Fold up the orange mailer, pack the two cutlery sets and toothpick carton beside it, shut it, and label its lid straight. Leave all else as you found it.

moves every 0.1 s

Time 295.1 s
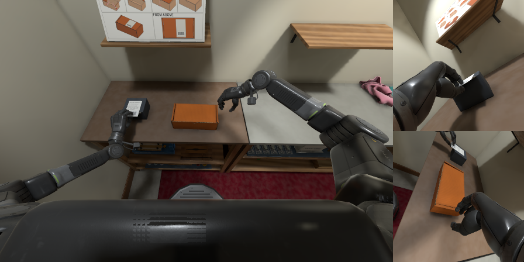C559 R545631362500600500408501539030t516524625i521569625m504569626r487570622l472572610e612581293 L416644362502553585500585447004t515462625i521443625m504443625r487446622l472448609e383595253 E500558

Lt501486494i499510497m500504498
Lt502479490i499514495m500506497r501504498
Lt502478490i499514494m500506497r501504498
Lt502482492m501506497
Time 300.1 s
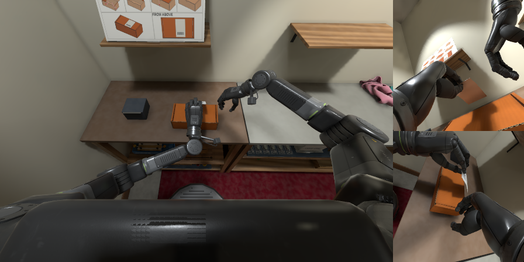C559 R545631362500600500408500539030t516524625i521569625m504569626r487570622l472572610e612581292 L508623361504534594499594466000t515457623i520447625m504446624r488450621l472448609e435622272 E500558

L500524489
L499519486
L499517485
L499516487
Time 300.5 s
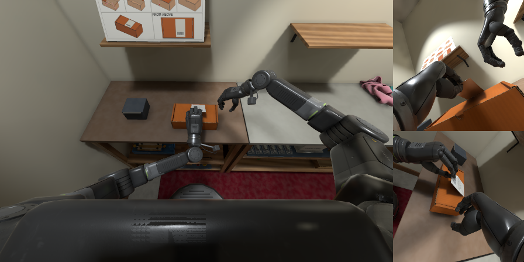C559 R545631362500600500408500539030t516524625i521569625m504569626r487570622l472572610e612581292 L508632356504534594499594466000t515457623i520447625m504446624r488450621l472448609e435624269 E500558

L499509492
hold
Lt504486494i500514494m501506497
hold
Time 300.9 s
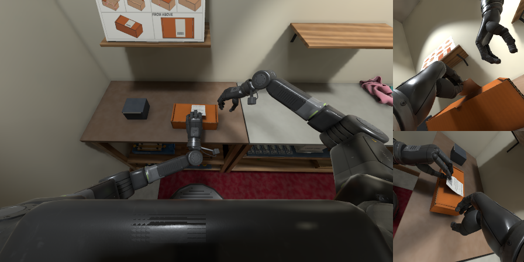C559 R545631362500600500408500539030t516524625i521569625m504569626r487570622l472572610e612581292 L508635354504534594498594466000t515457623i521447625m504446624r488450621l472448609e436625267 E500558

hold
R478499507500497500500t500502499m500499499r500498500l500498500e485498513 L500500499i498512495
R458499515500495500500t500508498i500497499m500497499r500496500l500496500 L501501499
R446499519500494500500t499503500i500496500m500497500r500497500 L500503500
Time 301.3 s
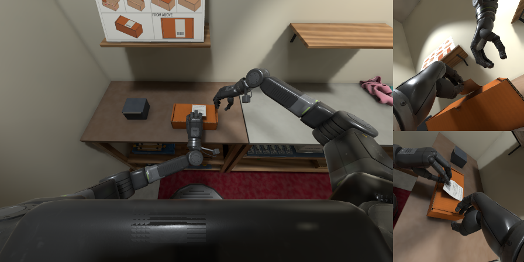C559 R537632366500600500406500535026t516527624i521569625m504568625r487568622l472570610e605581298 L508635354504534594498594466000t516457623i523448625m504446624r488450621l472448609e436625268 E500558

R447500519500494500500t500508498i500496499m500498499r500497500l500496500 L499504500
R448500519501494500500t500498501i500501501m500499501r500498500 L499503499
R451501517501494500500t500498501i500500501r500498500 L500503499
R461510511501496500500t500506499i500497500m500498500 L500503499
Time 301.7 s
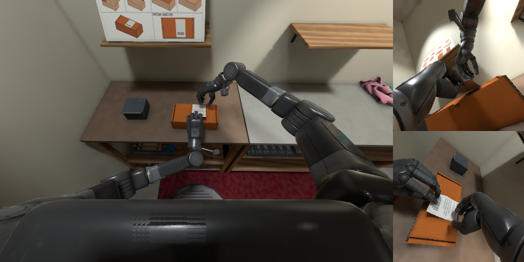C559 R516632373500600499404500527022t515529624i521567626m504566626r487564622l472566610e585581308 L509637354504534594499594466000t516457623i523448625m504446624r488450621l472448609e437625267 E500558

R474517506501498500500t500501501i500498500 L500503499
R488518502t500506499i500496499m500497499
R496513500t501514495i500491497m500495498
R500511499t500497500i500499500m500500501 L500499499
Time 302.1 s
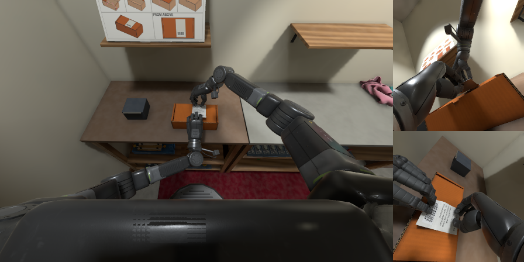C559 R509639375500600500403500525008t515538622i521560624m504562624r488564622l472566610e577584309 L509638354504534594499594466000t516457623i523448625m504446624r488450621l472448609e438625267 E500558

R500510499i500503501
R500506499
Rm499503501 Lt502489496i498510496m500504498
Ri500504501 Lt501496499i499503499m500501500
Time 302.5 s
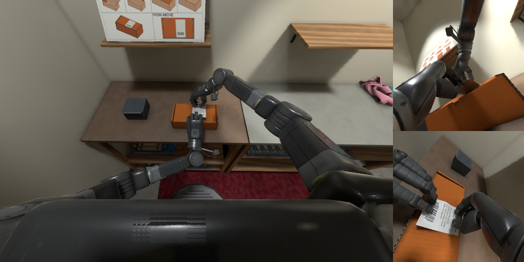C559 R509641376500600500403500525012t515533623i521560624m504561624r488564622l472566610e576585309 L509638354504534594499594466000t516458623i523448625m504446624r488450621l472448609e437625268 E500558

Rt500496502i500505502m499504502 Lt500501500i500499500m500499500r500499500l500499500
Rt500495502m500504502 Lt500501500i500499500m500499500r500498500l500498500
Ri501505502m500504502 Lt500502500i500498500m500498500r500497500l500497500
Rt499495501i501505501m500504502 Lt500502500i500498500m500497500r500497500l500497500
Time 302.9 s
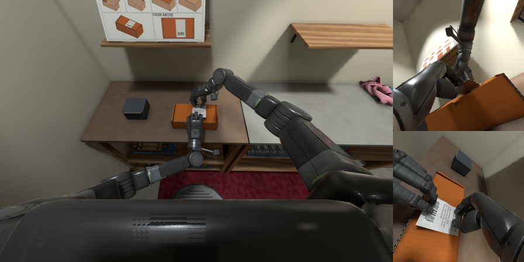C559 R509641376500600500403499525015t515532624i521562625m504562625r488564622l472566610e576585309 L509638354504534594499594466000t516459624i523446626m504445624r488448620l472447609e437625268 E500558

Rt499495501m500504502 Lt500506500i500493500m500494500r500493500l500494500
Rt499495501 Lt500509500i499492500m500494501r500491501l500489500
Rt499495501i500504501m500505502 Lt499510500l500491500
Lt499508501i499497500r500496501
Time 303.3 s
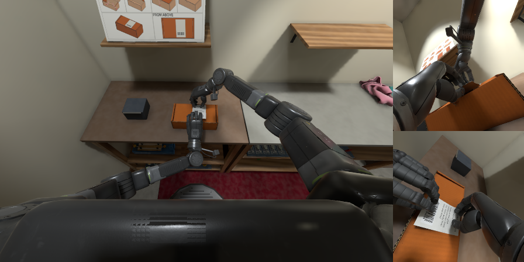C559 R509641376500600500403499525017t515531625i521564626m504562625r488564622l472566610e576585309 L509638354504534594499594466015t515468624i522438625m504438625r488439621l472436609e437625268 E500558

Rt499495501i500503501 Lt499505500i499499500
Rt499495500
Lt500503500
Ri500502500 Lt499502501
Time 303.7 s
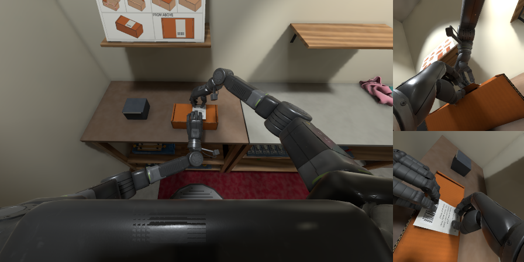C559 R509641376499600500403499525021t515528625i521564626m504563625r488564622l472566610e576585309 L509638354504534594499594466019t515471624i521437625m504438625r488437622l472435609e437625268 E500558

hold
Rt499499500 Lt499501501
Rt500501500i500499500m500502501
Rt501507498i500496499m500499500 L499499497m500499500r500499500
